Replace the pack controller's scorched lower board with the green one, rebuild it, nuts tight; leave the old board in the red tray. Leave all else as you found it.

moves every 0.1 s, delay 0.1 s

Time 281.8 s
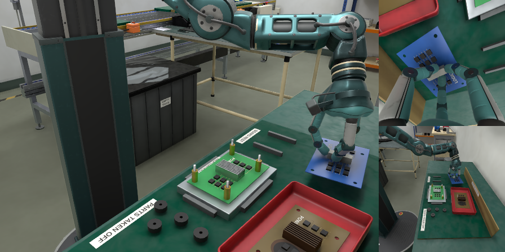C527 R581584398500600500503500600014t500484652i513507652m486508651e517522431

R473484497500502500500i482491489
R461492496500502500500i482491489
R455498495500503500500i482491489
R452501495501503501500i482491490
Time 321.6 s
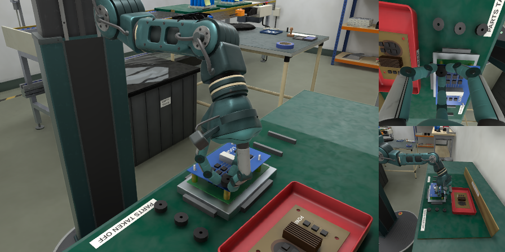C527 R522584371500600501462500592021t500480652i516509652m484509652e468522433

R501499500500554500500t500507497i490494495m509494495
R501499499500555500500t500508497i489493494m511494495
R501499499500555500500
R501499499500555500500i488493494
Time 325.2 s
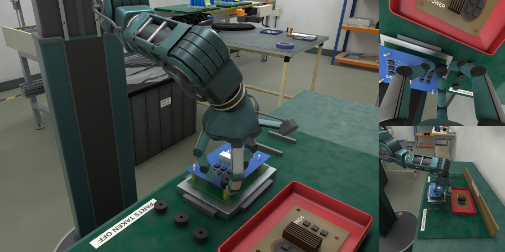C527 R522583371500600500428500431036t500474653i523513652m477513652e473514413

R500500500500446500500
R501499500500446500500
R501499500500446500500
R501500501500445501500
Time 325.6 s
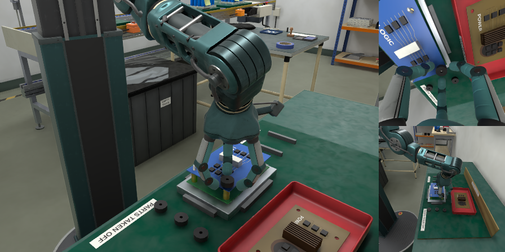C527 R522583371500600499502499400036t500474653i523513652m477513653e484504404

R501500501500446501500
R500499500500446500500
R500500500500446500500
R500500501500445500500
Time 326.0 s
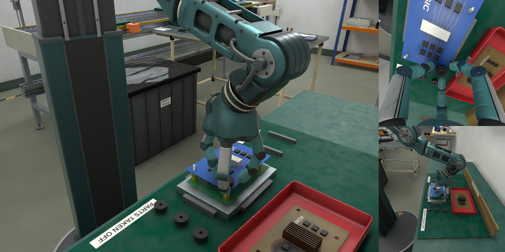C527 R522583371501600500575499434036t500474653i523513652m477513653e494498403

R500500501500445500500
R500500501499446500500
R500500500499446500500
R499500501499445501500
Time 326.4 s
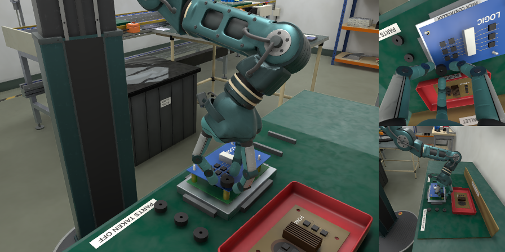C527 R522583371501600500599499511036t500474653i523513652m477513653e491507414

R499500501499446501500
R499500501500446500500
R499500500500446500500
R499501500500446500500
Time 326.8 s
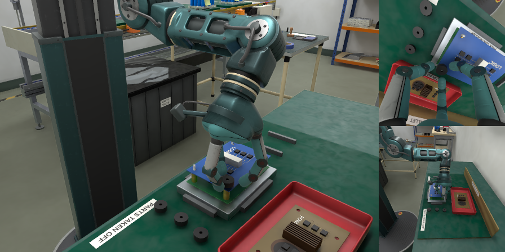C527 R522583371500600500559500581036t500474653i523513652m477513653e481516425

R499501500500446500500
R499500500500447499500
R500500500500450499500t500501500m501499500
R500500499499464500500t500506500i496498500m505497500
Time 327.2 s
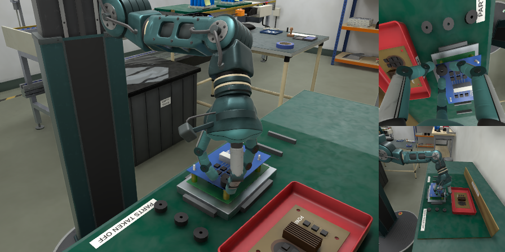C527 R522583371499600501491499600036t500474653i523513652m477513653e469522432

R499501499499484500500
R500502500t500506500i496498500m505497500
Rt500504500i496498500m504498500
R500500500500500500500i496498500
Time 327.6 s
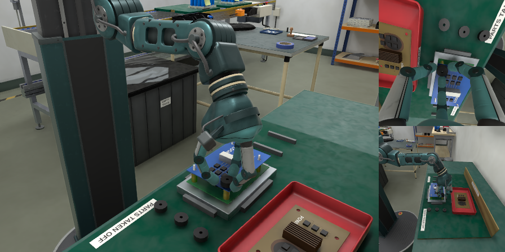C527 R522583371500600500450500587028t500479653i520512652m481511653e466522433

Rt500503499i496498499m504497498
Rt500501499i498499500m501499499
R500500500500513500500i498499500
R500500501500533500500i497498500
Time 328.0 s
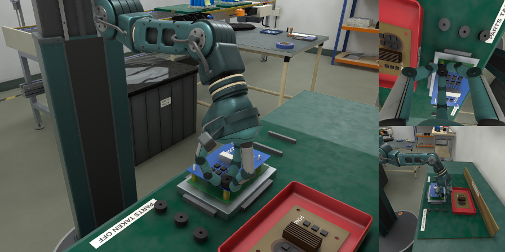C527 R522584371500600500452500588022t500481653i517510653m483510653e466522433

R500500501500547500500m502499500
R500500500500552500500t500502500
R500500500500554500500
R501500500500555500500t500503499i497498499
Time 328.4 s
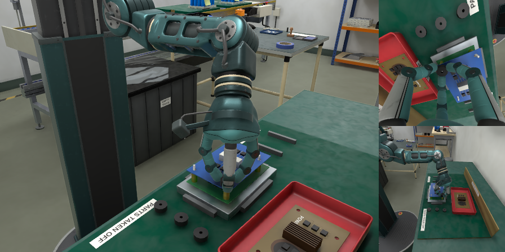C527 R522584371501600500521500598022t500480653i517510653m483510653e473520430

R501500500500555501500m502499499
R501500500501554500500t500503499
R501500500501554500500t500503499i497498498m502499499
R501500500501554500500t500504499m502499499
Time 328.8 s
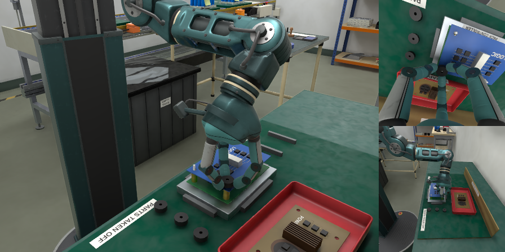C527 R522584371501600500586500551022t500481653i517510653m484509653e485514422

R501500500501555500500
R501500500501555500500t500504498i496498498
R501500500501554500500m503498498
R501500500500554499500t500504498
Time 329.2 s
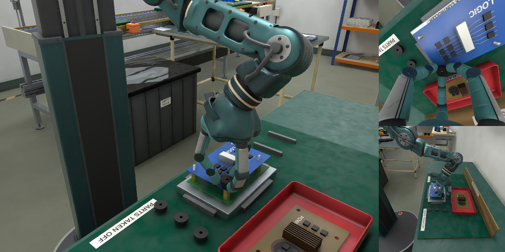C527 R522584371500600499596500472021t500481653i516510653m484509653e493503410

R501500500500555499500
R501499499501555499500m503498499
R501499499501555499500
R500500499500555499500
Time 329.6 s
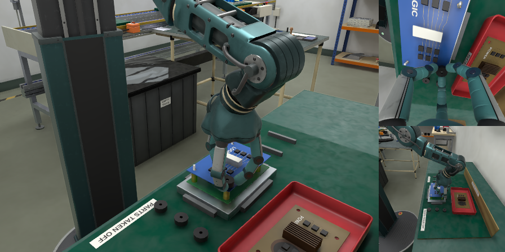C527 R522584371500600500544500410021t500481653i516509652m483510653e492498401

R500500500500555499500t500505498
R500500501500555500500i496498499m504498499
R501500501500554500500
R502500499499555499500
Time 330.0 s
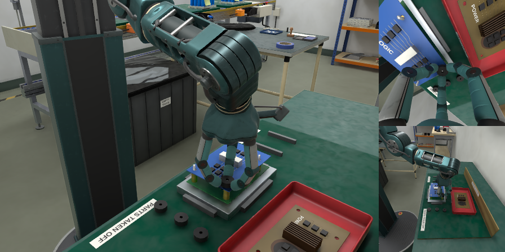C527 R522584372499600500464500407021t500482652i517510653m484509653e481508406

R500501498500555499500m504498498
R498501500500555499500t500503499m506497497
R499501500499556500500t500499499i500500498m502499497
R499501499499556500500t500494499i504502498m497502497
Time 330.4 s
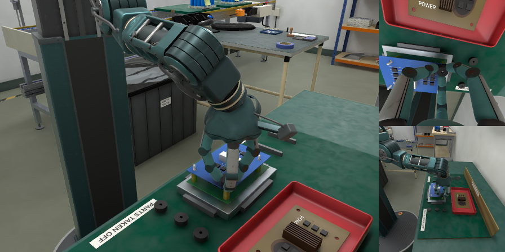C527 R522583371500600500407500463021t500482652i516509653m483510653e470517418

R499500501500544500500t500492499i506503498m496502497
Rt500492500i506504499m496502499
R500499500499493500500t500496501i504502501m496502501
R499500499499468500500m497501502
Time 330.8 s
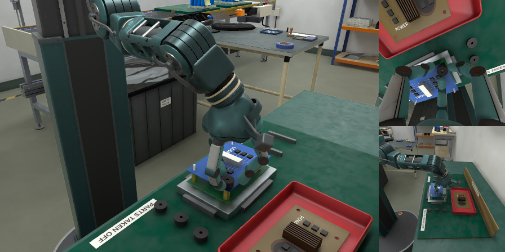C527 R522583371500600501400500510033t500474651i521512651m479512650e466521426

R500500499500452500500
R501500499500446500500
R500500499500446500500
R500500500500446500500
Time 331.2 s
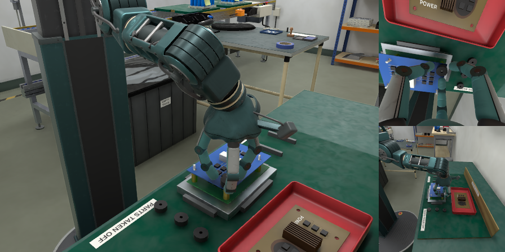C527 R522583371500600500419500442036t500473652i523513652m477513652e471517418

R501500500500446500500
R501499500500446501500
R501499500500446501500
R501500500500447500500
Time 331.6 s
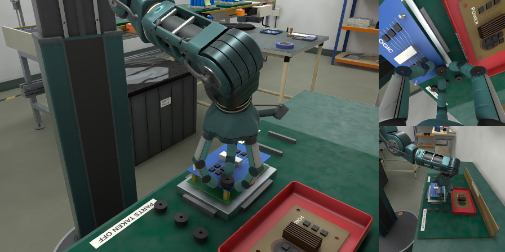C527 R522583371500600499487499401036t500473652i523513652m477513652e481507406

R501500500500446500500
R500499500500446500500
R500499501500446500500
R500500501500446501500
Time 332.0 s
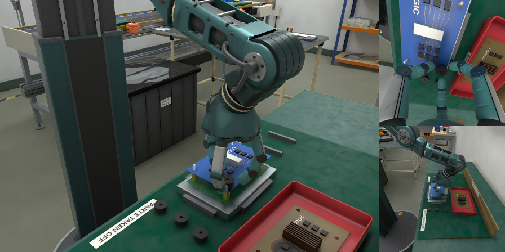C527 R522583371501600500564499423036t500473652i523513652m477513652e491499402

R501500500500446501500
R501500500500447500500
R500500501500446500500
R499500501499446500500
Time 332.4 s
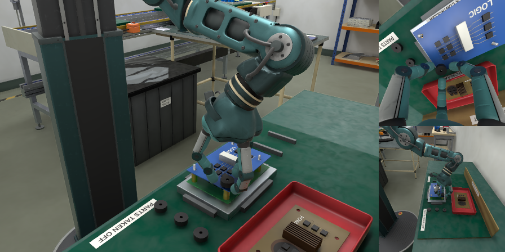C527 R522583371501600501600499494036t500473652i523513652m477513652e493503410

R499500501499446500500
R499500501499446500500
R500500500500446500500
R499501500500447501500
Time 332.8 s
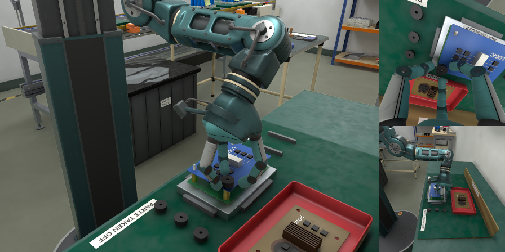C527 R522583371501600500572499569036t500473652i523513652m477513652e484514422

R499501500499447500500
R499500501500446499500
R499500501500447500500t500504500i497498500m504498500
R499500500499449500500
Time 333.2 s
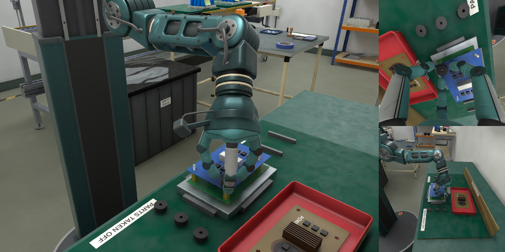C527 R522583371500600501509499600036t500473652i523513652m477513652e473520430

R500500499499456499500t500504500m504498500
R500502499500476499500t500504500i497498500m504498500
R500503499500493500500t500504500i497498500m504498500
Rt500504500
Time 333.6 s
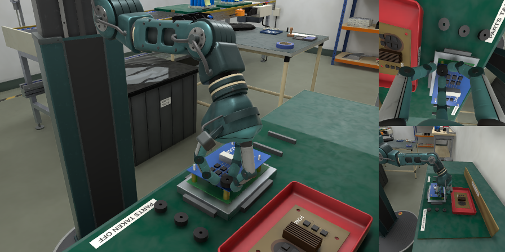C527 R522584371500600500451500587026t500479652i519511652m482511652e466522433

R500501500t500501499m502499499
Rt500505498i494496497m507496497
Rt500508496i488493494m511493494
R500500500500506500500t500514494i483490490m517490490
R500500500500524500500t500520489i475486483m525486483
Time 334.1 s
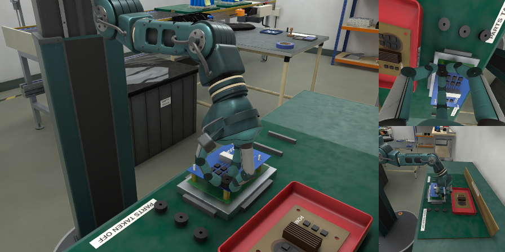C527 R522584371500600500452500587020t500482651i516509651m485509652e466522433

R500500500500540500500t500521488i474485482m526485482
R500500501500549500500t500520489i475485483
R501499501500554500500
R501499501500556500500
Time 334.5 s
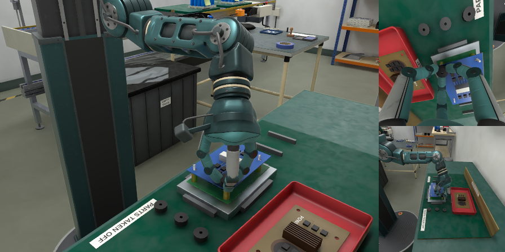C527 R522584371501600500510500600018t500483651i515509651m485509651e471521431

R501499501500556501500
R501499500500556501500
R501499500500554501500
R500499500501536500500
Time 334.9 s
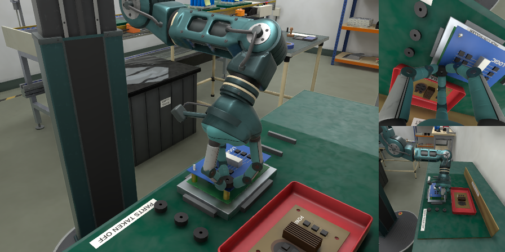C527 R522584371500600499579500561018t500482651i515509651m486508651e483515423

R499499500501515500500
hold
hold
hold
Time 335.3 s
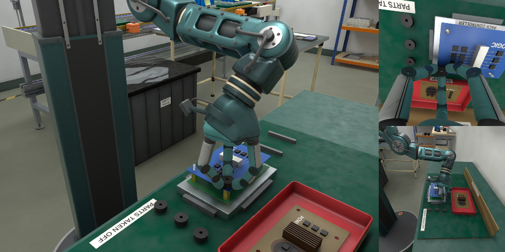C527 R522584371500600500590500544018t500482651i515509651m486508651e488511419

hold
hold
R500498500
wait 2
Rt500512494i486492492m514491492
Rt500501500i498499500m502499500
Rt500499500i501500500m499500500
Rt500499500i501501500m499501500
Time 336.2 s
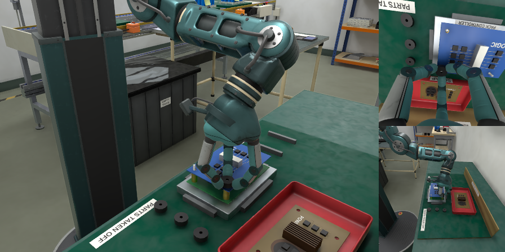C527 R522584371500600500590500543019t500481652i516509651m485508651e488511419

Rt500499499i501501499m498501499
Rt500498499i502501499m498501499
Rt500496499i503502499m496502499
Rt500497500i502501500m497502500
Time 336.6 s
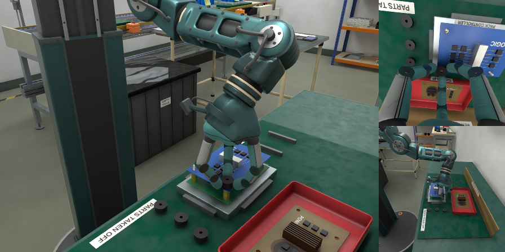C527 R522584371500600500591500542025t500478651i518510651m483510651e488511419

Ri502501501m497502501
Rt500499501i502501501m497502501
R500499500500499500500t500498501i502501501
R500498500500498500500i502501501m498501501
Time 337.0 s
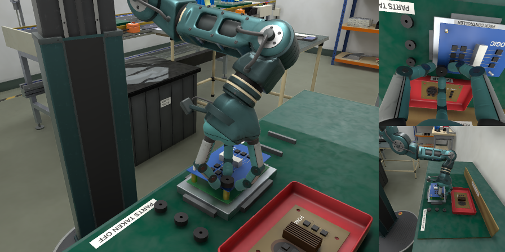C527 R522584371500600500591500542032t500475652i521512651m479512652e488511419

R499498501500487500500
R500499501500467500500
R500499500500452500500
R499499500500447500500
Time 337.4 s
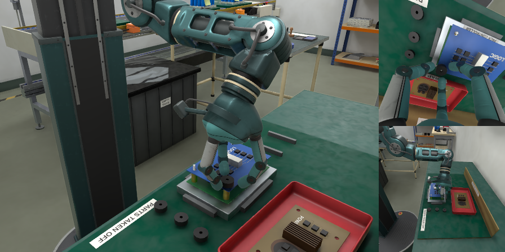C527 R522583371500600501572500570035t500474652i522513652m478513652e484514422

R499500501499446500500
R499500500499446499500
R499500500500447500500t500504500i496498500m504498500
R499500500500450500500
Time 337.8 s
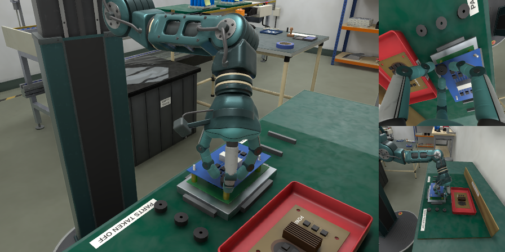C527 R522583371500600500498500600035t500474652i522513652m478513652e472521430

R500501499500458499500t500505500i496498500m504497500
R500502499499476499500t500504500i496498500m504497500
R499503499499492500500t500501499i498499499m503498499
Rt500504498i493496497m507496497
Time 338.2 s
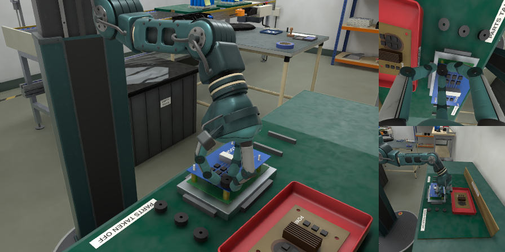C527 R522583371500600500450500587024t500480652i518510652m483510653e466522433

Rt500507496i489494494m511494494
R500501500t500506498i492495496m508495496
hold
Ri493496497
R501500500500501500500t500506498i492495496m508495496
R501500500500514500500t500511495i485491492m515492492
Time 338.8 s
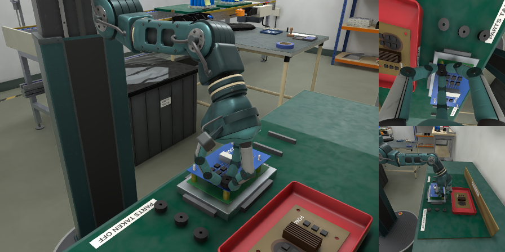C527 R522584371500600500450500587020t500481651i516509651m484509651e466523433

R500501500501533500500t500515493i481489489m519489489
R500501500501546500500t500513494i482490490m518490490
R500500500500552500500t500515492i480488488m520488487
R500500501500555500500t500518490i477487485m522487485
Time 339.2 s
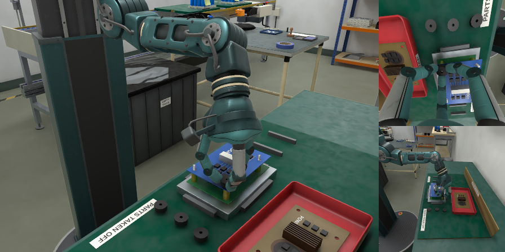C527 R522584371500600501481500598019t500482651i516509651m485508651e470521432

R501500501500556500500t500519489i475486483m525485482
R501500499500557501500t500521489i476486484m524486484
R500500499500557501500i477487485
R499500499500547500500
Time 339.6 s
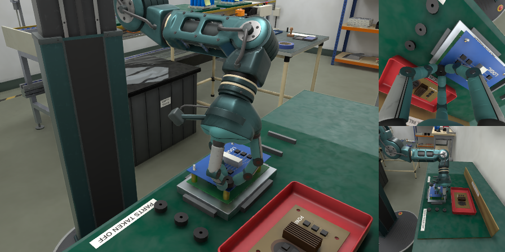C527 R522584372500600500565500576017t500481651i514508650m486508651e482516425

R498500499501526500500
hold
hold
Rt500521488i476485483m522486484
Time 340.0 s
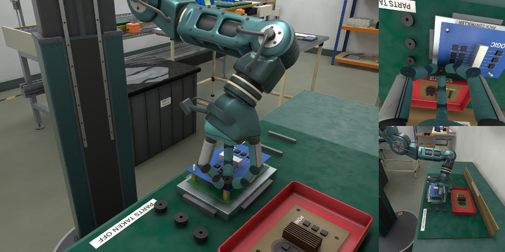C527 R522584371500600500590500544018t500481651i515509651m486508651e488511419

Rt500512494i486491492m513492492
R498500501t500501500i498499500m501499500
Rt500499500i501500500m499500500
R499500501t500498500m499500500
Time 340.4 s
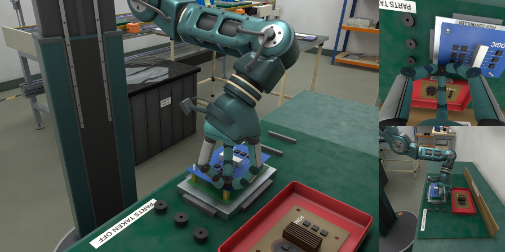C527 R522584371500600500590500543020t500481651i516509652m485509652e488511419

Rt500497500i501500499m500500499
Rt500497500i502501500m500500499
Rt500497500m499500499
Rt500499500i502501500
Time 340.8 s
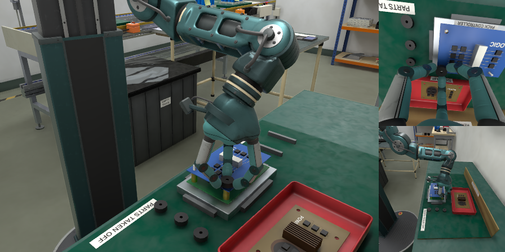C527 R522584371500600500591500542025t500478651i517510651m483510651e488511419

hold
hold
Rt500499501i502501501m497502501
R501499500
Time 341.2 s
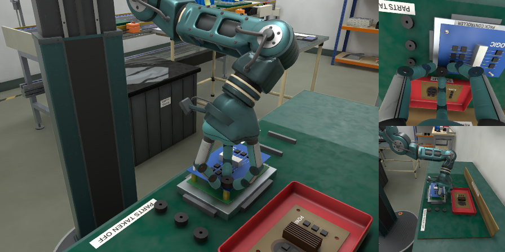C527 R522584371500600500591500542027t500477651i519511651m482510651e488511419

R501496500500499500500t500497501i503502501m496502501
R500491500500497500500i503502500
R498488499500493500500m497501500
R496487495500488500500t500499500i502501500m498501500
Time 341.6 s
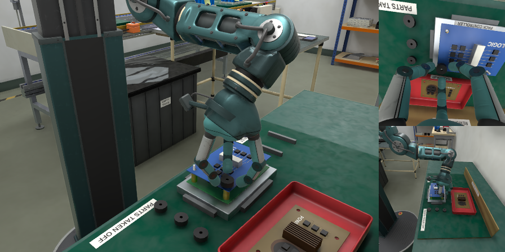C527 R522581371500600500589500545034t500474653i522513652m478513652e487511419

R493490491500484500500t500499500
R491495486500482500500
R488499482499482500500
R487500480499482500500
